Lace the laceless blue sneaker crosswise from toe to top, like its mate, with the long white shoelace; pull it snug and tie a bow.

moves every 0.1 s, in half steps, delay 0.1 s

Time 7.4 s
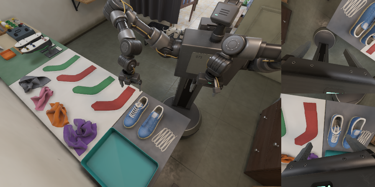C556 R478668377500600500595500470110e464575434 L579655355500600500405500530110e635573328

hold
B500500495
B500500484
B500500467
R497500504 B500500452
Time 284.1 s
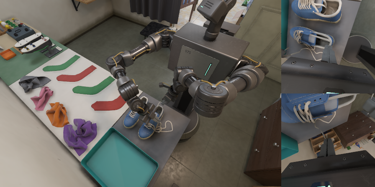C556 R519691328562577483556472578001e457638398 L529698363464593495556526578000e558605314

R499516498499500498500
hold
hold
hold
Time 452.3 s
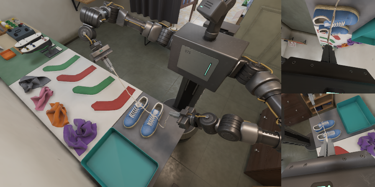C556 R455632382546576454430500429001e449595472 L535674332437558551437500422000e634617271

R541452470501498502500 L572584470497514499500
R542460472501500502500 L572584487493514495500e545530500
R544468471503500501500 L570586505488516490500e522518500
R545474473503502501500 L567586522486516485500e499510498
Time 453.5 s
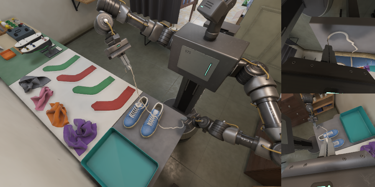C556 R482614365543579456429500430001e453582458 L563722346460577550421500438000e632640271

L501502502
hold
hold
hold
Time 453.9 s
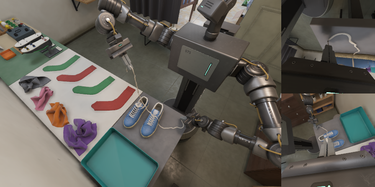C556 R483614365543579456429499430001e454581457 L563723347460577550421500438000e631643271

hold
hold
R518492491 L500510509
R537484479503502501500 L499518516500500500514
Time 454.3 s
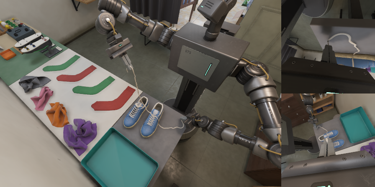C556 R483614365543579456428499430001e454581457 L563723347460577550422500438000e631643271

R550480470 L500518513e484512504
R554478469 L502508504e491500500
R552478470501502502500 Le497496499
R549478473501502502500 L500498500
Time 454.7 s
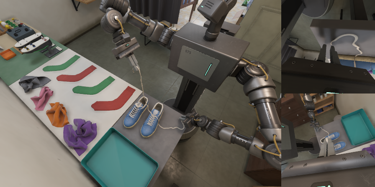C556 R493610359542580457428500431001e455578452 L563725349460577550421500438014e629645272

R549478473501502502500 L500488496
R549478473501502502500 L501478488
R550478470 L500460478
R548478471501502502500 L496446470504500503516
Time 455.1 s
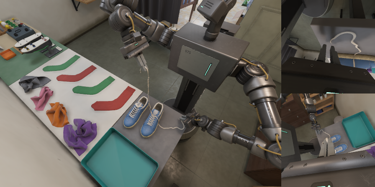C556 R502606354540581457427500432001e459573445 L563723348460577550421500438014e629643271

R544480476 L491426464508498507500
R538484479 L485414465513494512500
R530488485500500500500 L476404470517492516500
R520492490 L468402476522490522500e560472504
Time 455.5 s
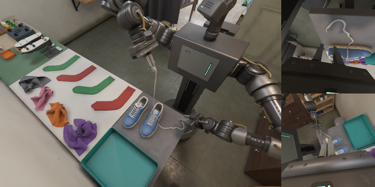C556 R510602349539581457426499432001e463569438 L561708341455571553423499436030e638634270

L461398479526488525500
R502498499500502500500 L458398483530486528500
L458398483530486528500
L459398485530486528500
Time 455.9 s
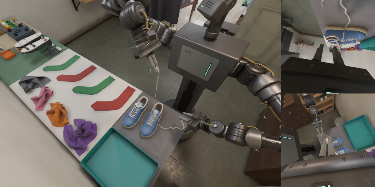C556 R512601349539582457426500433001e464568436 L554688337440552560429498430030e649630271

Re500502500 L460398487527488527500e525500505
L458398492524486526500e513498503
L454398498521486523500e500498500
L453398505517486521500e489492496
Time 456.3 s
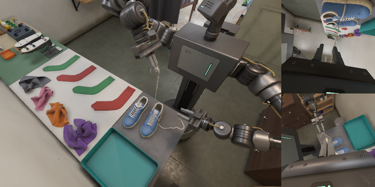C556 R512601348538582457426499433001e464568436 L546669335427531561436499423030e655630272

L453398513513486518500e478486496
L451398518513484516500e463476494
L453400521510484515500
L451400522509484513500
